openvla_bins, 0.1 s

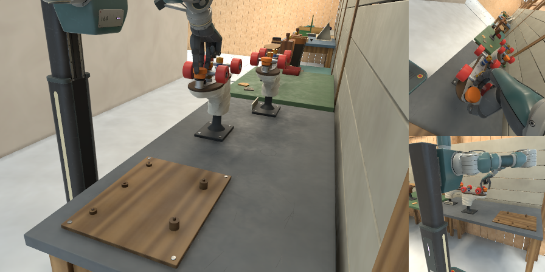R -12 -203 901, -4 92 40, 31 -36 88, 47, tips 15 16 124, 24 78 125, 6 78 125, -10 40 66, -21 39 60. Base. Camera 1199, 5 -92 -40

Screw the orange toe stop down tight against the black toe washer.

128 128 128 130 102 117 125 128 128 128 128 128 128 128 128 128 128 128 128 128 128 128 128 128 128
